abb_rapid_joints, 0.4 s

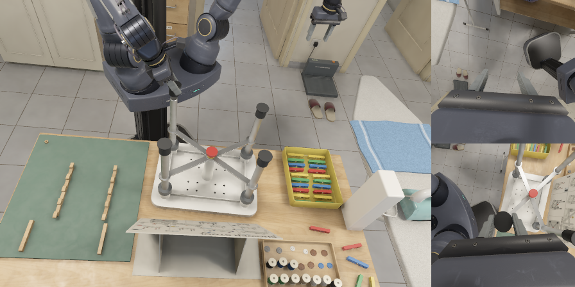R joints 46 -12 47 114 17 65 -76, 347 -150 378, 16 44 -89, 94 -35 -1, 38. L joints 13 9 -23 77 -13 83 -63, 365 506 382, 0 0 -100, -46 -89 0, 65. Torso joints 581. Base. Camera 981 -544 1061, -44 43 -79, 57 81 13
T_ROB_R: MoveAbsJ [46.2,-12.2,47.1,114.4,16.5,65.4,-75.7], vmax, fine, tool0;
T_ROB_R: g_MoveTo 38.3;
T_ROB_L: MoveAbsJ [13.2,8.7,-22.7,76.9,-12.9,83.2,-62.8], vmax, fine, tool0;
T_ROB_L: g_MoveTo 65.2;
Set_torso [581.3];
Set_base [0.0,0.0,0.0];

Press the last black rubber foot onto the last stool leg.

T_ROB_R: MoveAbsJ [46.3,-11.0,46.5,116.9,16.1,62.3,-76.9], vmax, fine, tool0;
T_ROB_R: g_MoveTo 35.8;
